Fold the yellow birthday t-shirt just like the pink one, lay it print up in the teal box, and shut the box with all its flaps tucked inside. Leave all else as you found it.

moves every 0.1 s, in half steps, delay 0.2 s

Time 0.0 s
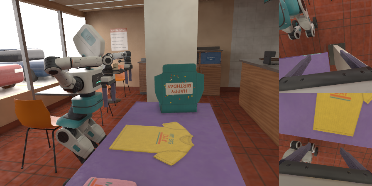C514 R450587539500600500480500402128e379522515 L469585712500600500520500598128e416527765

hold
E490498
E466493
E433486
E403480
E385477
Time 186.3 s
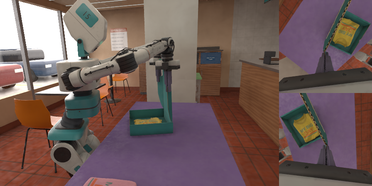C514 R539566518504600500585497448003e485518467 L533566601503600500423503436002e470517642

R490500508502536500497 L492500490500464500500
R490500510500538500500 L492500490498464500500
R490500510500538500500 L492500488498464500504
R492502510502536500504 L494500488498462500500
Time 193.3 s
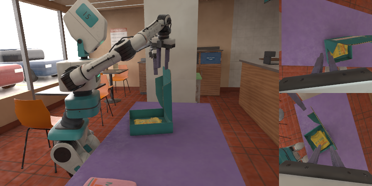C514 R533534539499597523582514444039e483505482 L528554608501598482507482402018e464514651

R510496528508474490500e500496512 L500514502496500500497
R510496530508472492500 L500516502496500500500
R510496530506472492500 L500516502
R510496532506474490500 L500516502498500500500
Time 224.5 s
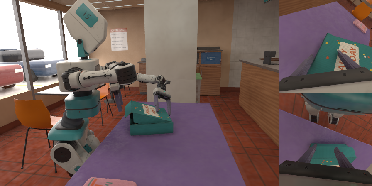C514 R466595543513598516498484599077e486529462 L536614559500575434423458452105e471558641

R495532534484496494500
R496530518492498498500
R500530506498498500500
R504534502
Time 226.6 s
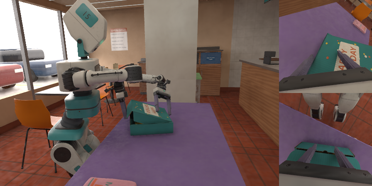C514 R473615556517599501493500600077e491534487 L537613559500574433423457452105e471558641

R522498502
R518498500
R514498500
R510498500
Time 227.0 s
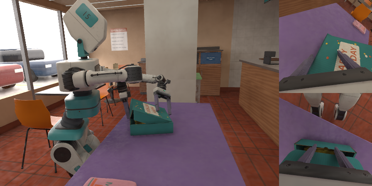C514 R477615556517599501493500600077e491535486 L537613559500574433423457453105e471558641

R508498500
hold
hold
R502498500
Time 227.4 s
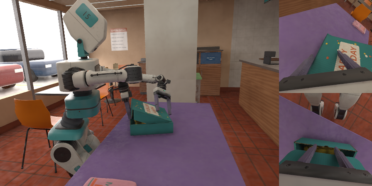C514 R479615556517599501493500600077e491535485 L537612559500574433423457453105e471558641

hold
L498514500
R502500500 L498516500
L496518500
L496522500
L498524500
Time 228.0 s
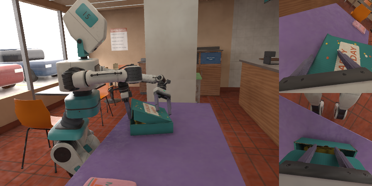C514 R479615556517599501493500600077e491535485 L537613559500574432423457453105e471558641

R502498500 L498526500
R500498500 L498528500
L498528500
R500498502 L500528500
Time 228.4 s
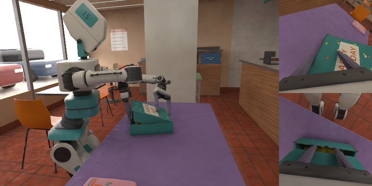C514 R479616556517599501493500600077e491535485 L537613559499573432423456453105e471559641

R500498500 L500526500
R498498500 L500526500
R498498500
hold
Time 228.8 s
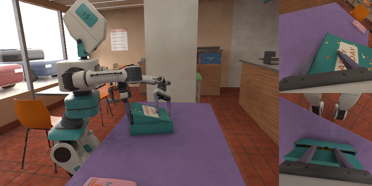C514 R478616556517599501493500600077e491535485 L536616559499574432423456453105e471560640

hold
hold
hold
R494498500 L500510502
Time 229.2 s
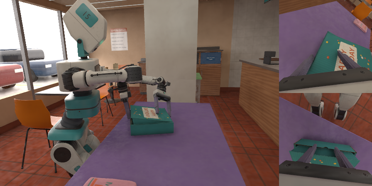C514 R478615556517599501493500600077e491535485 L536617559500574433423457453105e471560641

R488498500
R488496500 L500510500
R488494498 L500510500
R492484498500500502500 L500512500
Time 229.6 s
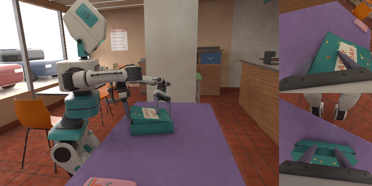C514 R476615556517598501493500600077e491534486 L536617559500574433423458453105e471560641

R496472500500500504500
R500468500500500504500 L500514502
R502470500498500506500
R516478502498500508500
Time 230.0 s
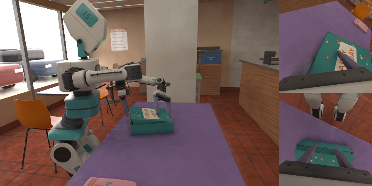C514 R475609556515599501493500600077e491532485 L536618559500574433423458453105e471560641

R536488503500500510500 L500510502
R546494501500500512500
R546498503500500512500e500504488
R532510504498500508500e500502500
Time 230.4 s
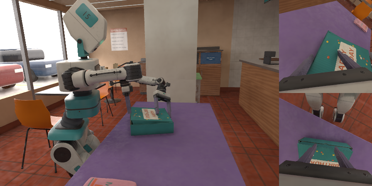C514 R480606556509600501493500600077e491531483 L536618559500574433423457453105e471561640

R516522502498500506500
R506530500500500506500
R502532500500500506500
R502526500 L500508502
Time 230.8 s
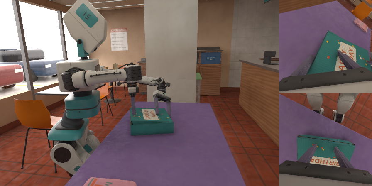C514 R486609557502600500493500600077e491533482 L536618559500574433423458453105e471561641

R502520500 L500508500
R502516500
R500514500 L500504500
R500512500 L500504500
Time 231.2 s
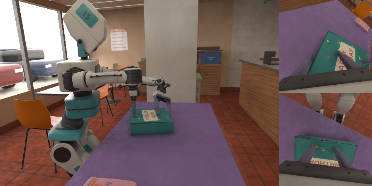C514 R486614556500600500493500600077e491537482 L536619559500575434423458452105e471561640

R498510500 L500504500
R498508500
R498506500
hold
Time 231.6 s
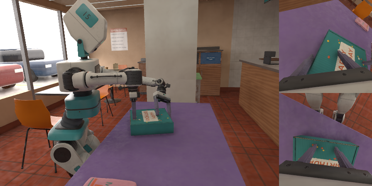C514 R486616556500600500493500600077e491538482 L536620559500575434423458452105e471561640

hold
hold
R498488500 L502478510e502482508
R498474500 L506456522
R500470500 L508446530
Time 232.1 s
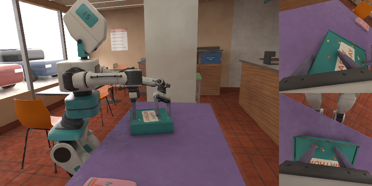C514 R486616556500600500493500600077e491538482 L536620559500575434423458452105e471561640

R502476498500502502518 L506450532
R506482490500508500500 L497448538504498500500
R510488478500514500533 L485448546508498502500
R515490464500518500500 L473454550510498502500
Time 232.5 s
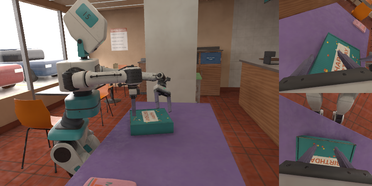C514 R486611556500600500495500600077e491536482 L538608566501575434423458452105e471555644

R525492452500518500540 L465468549510496502511
R533492441500516500523 L457486547514494504500
R539494435500516500500 L453500543520494504523
R543494435500518500500e483494446 L445510541522494504500
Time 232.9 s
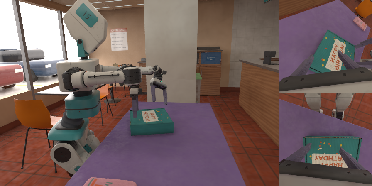C514 R490608547500600500508500600128e490535474 L531599577502580440425462446105e466549654

R547496441498518500500e483490452 L441512541524492504500
R551498455498518500500 L437512539524492506500
R555498467500518500500 L435512535522492506500
R566500481500518500500 L434514531522492506500
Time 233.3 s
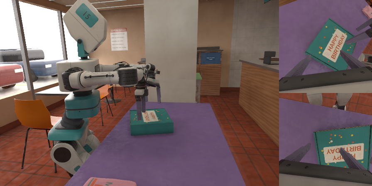C514 R501607533500600500521500598128e486533461 L518601586504590456429471435128e459544663

R578502493498520500500 L434514523524494504500
R590504503498522500500 L430516509524494504500
R598504506500522498500e517500548 L426514493524492506500e510482494
R598506508500522498500 L422514475524490506500e524480480
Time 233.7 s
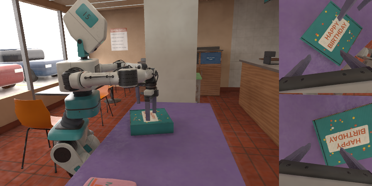C514 R517607530499600500536501593128e486535461 L504604592504596473434482427128e453541668

R592508511500522498500 L423516465524492506500
R568510511500520496500 L438520469524492506500
R546512509500520496500 L456520477522492504500
R524520504 L476528486514496504500
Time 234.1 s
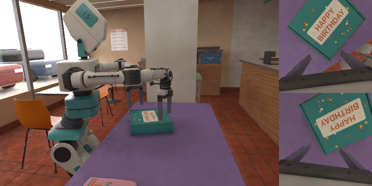C514 R538609532499600500553501585128e490536475 L486609586501600494441496420128e461537661

R508532502 L494538496
R500544502500500498500 L500546500
R498550502 L502548500
R498544502 L502540498
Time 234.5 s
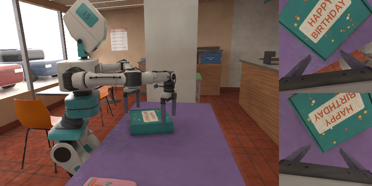C514 R541616533500600500557500582128e491540478 L483617585500600500442500418128e465540657

R498530502500500500494 L502528498500500500494
R498514502 L502514498
R498506502 L504504498
R496502502500500498494 L504500498
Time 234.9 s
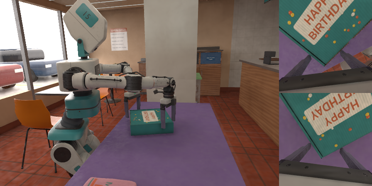C514 R541623533500600500557500582124e491544479 L483623584499600500442500418128e465544656

R496500502 L504500498
L502498498
hold
L500500500500500498496
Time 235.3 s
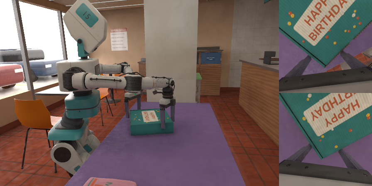C514 R540623533501600500557500582118e490544478 L484623584500600500442500418122e465544656

hold
hold
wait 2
R496500498500504500500 L504500502500502502500
R492500494500508500500 L508500506500506502500
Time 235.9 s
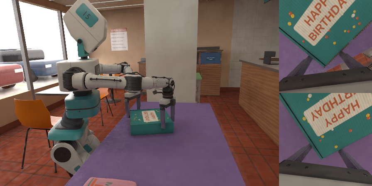C514 R540623533500600500557500582118e491544478 L484623584501600500442500418118e465544656

R488500490500512502500e498492486 L512500512500512500500
R484500488500514502500 L516500516500514498500
R482500486500518500500 L522500520500518498500
R478500486500522500500 L526500524500522500500
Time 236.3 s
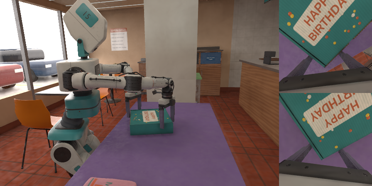C514 R539623532500600500562500579119e490543476 L485623585499600500438500421118e465543656

R476500486500524502500 L530500526500524500500
R472500486500526502500 L534500525500526498500
R470500488500526502500 L536500525500526498500
R470500490500526502500 L538500525500526500500
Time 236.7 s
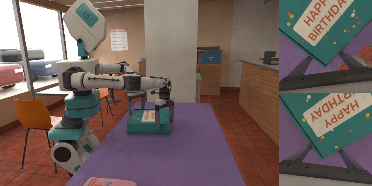C514 R534623529501600500576500565119e489543469 L491623591499600500424500435118e462543659

R470500494502526502500 L538500523500526498500
R470500496502526502500e494494480 L540498521500526498500
R468500498502526502500e496490484 L540498521500526498500
R468500500500526502500e496496488 L540500519500526498500e506494494
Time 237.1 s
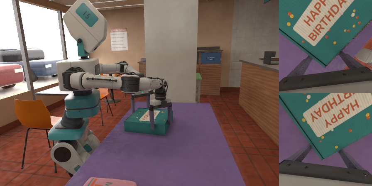C514 R528623527501600500587499549119e488542465 L498623596499600500413499451118e462542660

R468500502500526502500e496500488 L542500517500526498500
R468500504502526502500 L544498513500528498500
R468500508502526502500 L542500513500528500500
R468500510500526502500 L544498513498526500500
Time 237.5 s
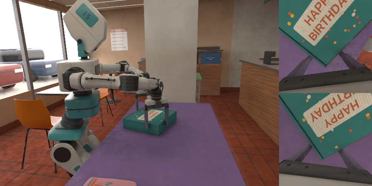C514 R521623527501600499596499529119e487541461 L507623601500600500404500470118e463542659

R468500514500526502500 L542500509498526500500
R468500516500526500500 L542500507500526498500
R468500518502526500500 L542500507500526498500
R470500520502526502500 L542500505500526498500
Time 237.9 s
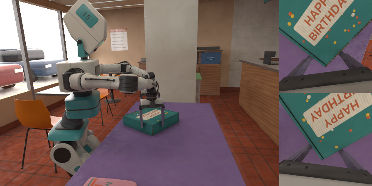C514 R514623529500600499600500507119e486541461 L517623604499600500400499492118e465542656

R472500524502526502500 L542500503500526498500
R470500526502524500500 L542500503500526500500
R472500528502524500500 L542502501500526500500
R474500530502526500500 L540500497498526498500
